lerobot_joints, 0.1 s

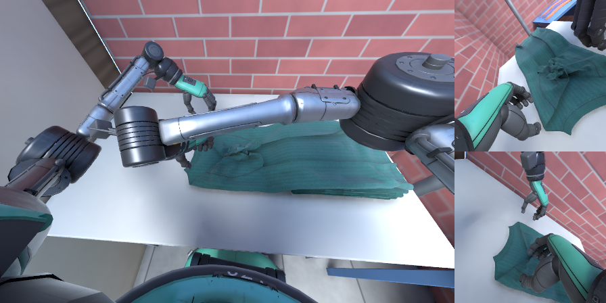R joints 99 -5 -93 106 -125 102 -68, 359 158 938, 2 0 -100, 100 -7 2, 44, tips 15 17 124, 21 76 125, 4 76 125, -13 77 121, -27 79 110. L joints 62 38 -38 72 91 -87 -63, 574 197 907, 1 -7 -100, -11 99 -7, 44, tips 15 -17 124, 21 -77 125, 4 -76 125, -13 -77 122, -28 -79 109. Torso joints 230. Base. Head 10 45. Camera 140 14 1272, 59 12 -80, 17 -98 -2
{"right_j1.pos": 98.9, "right_j2.pos": -4.9, "right_j3.pos": -93.1, "right_j4.pos": 106.1, "right_j5.pos": -125.4, "right_j6.pos": 102.4, "right_j7.pos": -67.6, "right_grip.pos": 46, "right_thumb_x.pos": 14.8, "right_thumb_y.pos": 17.4, "right_thumb_z.pos": 124.1, "right_index_x.pos": 20.9, "right_index_y.pos": 76.3, "right_index_z.pos": 125.1, "right_middle_x.pos": 3.6, "right_middle_y.pos": 76.4, "right_middle_z.pos": 125.3, "right_ring_x.pos": -12.7, "right_ring_y.pos": 76.9, "right_ring_z.pos": 121.1, "right_little_x.pos": -27.4, "right_little_y.pos": 78.9, "right_little_z.pos": 109.6, "left_j1.pos": 62.5, "left_j2.pos": 37.6, "left_j3.pos": -37.7, "left_j4.pos": 72.4, "left_j5.pos": 90.9, "left_j6.pos": -87.1, "left_j7.pos": -62.6, "left_grip.pos": 46, "left_thumb_x.pos": 15.1, "left_thumb_y.pos": -17.3, "left_thumb_z.pos": 124.5, "left_index_x.pos": 21.2, "left_index_y.pos": -76.6, "left_index_z.pos": 125.4, "left_middle_x.pos": 4.0, "left_middle_y.pos": -76.3, "left_middle_z.pos": 125.1, "left_ring_x.pos": -12.7, "left_ring_y.pos": -76.5, "left_ring_z.pos": 121.9, "left_little_x.pos": -27.7, "left_little_y.pos": -78.6, "left_little_z.pos": 108.9, "t1.pos": 229.9, "forward.pos": 0.0, "left.pos": 0.0, "turn_left.pos": 0.0, "pan.pos": 10.0, "tilt.pos": 44.9}

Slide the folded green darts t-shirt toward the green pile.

{"right_j1.pos": 97.4, "right_j2.pos": -8.1, "right_j3.pos": -93.9, "right_j4.pos": 102.4, "right_j5.pos": -124.6, "right_j6.pos": 106.4, "right_j7.pos": -61.0, "right_grip.pos": 46, "right_thumb_x.pos": 15.0, "right_thumb_y.pos": 17.1, "right_thumb_z.pos": 124.1, "right_index_x.pos": 20.9, "right_index_y.pos": 76.4, "right_index_z.pos": 125.0, "right_middle_x.pos": 3.6, "right_middle_y.pos": 76.5, "right_middle_z.pos": 125.3, "right_ring_x.pos": -12.6, "right_ring_y.pos": 77.0, "right_ring_z.pos": 121.1, "right_little_x.pos": -27.3, "right_little_y.pos": 79.1, "right_little_z.pos": 109.6, "left_j1.pos": 61.8, "left_j2.pos": 37.4, "left_j3.pos": -37.8, "left_j4.pos": 72.0, "left_j5.pos": 90.6, "left_j6.pos": -86.5, "left_j7.pos": -63.3, "left_grip.pos": 46, "left_thumb_x.pos": 15.2, "left_thumb_y.pos": -17.0, "left_thumb_z.pos": 124.5, "left_index_x.pos": 21.2, "left_index_y.pos": -76.6, "left_index_z.pos": 125.4, "left_middle_x.pos": 4.1, "left_middle_y.pos": -76.4, "left_middle_z.pos": 125.0, "left_ring_x.pos": -12.6, "left_ring_y.pos": -76.6, "left_ring_z.pos": 121.8, "left_little_x.pos": -27.0, "left_little_y.pos": -78.6, "left_little_z.pos": 108.9, "t1.pos": 229.9, "forward.pos": 0.0, "left.pos": 0.1, "turn_left.pos": 0.0, "pan.pos": 10.0, "tilt.pos": 44.9}
